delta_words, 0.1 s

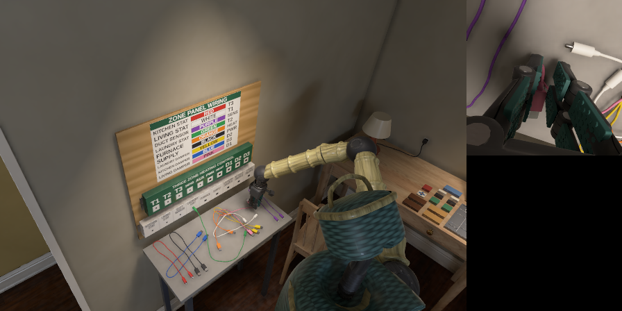R 179 1280 1180, -7 100 6, -63 0 -78, 16. Camera 1332, 3 63 78, 100 -5 0

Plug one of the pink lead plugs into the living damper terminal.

R left 5 down 13 away 15 cw 10 close 16
